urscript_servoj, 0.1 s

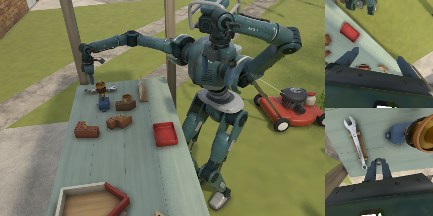R joints 105 62 -105 62 -83 92 -154, 506 -521 129, 0 0 -100, 45 89 0, 16. L joints -8 140 37 86 141 -109 26, 356 311 434, 0 0 -100, 0 100 0, 110. Torso joints 375. Base. Camera 1059 878 919, -50 -65 -57, -77 63 -4
servoj([1.8307, 1.0891, -1.8345, 1.0824, -1.4524, 1.5976, -2.6930]) # right
rq_move(217) # right
servoj([-0.1360, 2.4388, 0.6408, 1.5012, 2.4623, -1.9029, 0.4490]) # left
rq_move(0) # left
set_torso([0.375])
set_base([0.000, 0.000, 0.0000])

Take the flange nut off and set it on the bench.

servoj([1.7283, 1.0975, -1.8424, 1.0784, -1.4471, 1.4901, -2.6322]) # right
rq_move(228) # right
servoj([-0.1360, 2.4383, 0.6403, 1.5020, 2.4618, -1.9023, 0.4491]) # left
